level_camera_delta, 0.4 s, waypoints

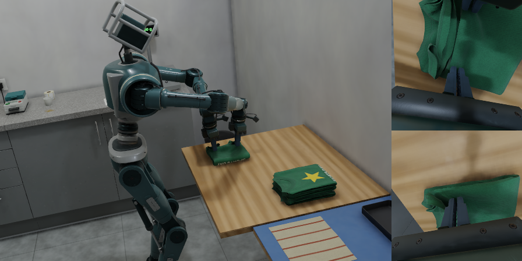R 103 927 1950, -12 99 6, 21 8 -97, 4. L -11 926 1920, 8 99 11, 22 9 -97, 4. Base. Camera 970, -4 39 92, 99 11 0

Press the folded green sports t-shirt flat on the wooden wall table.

R500504500500500500503 L499505500500500500503 B500501500
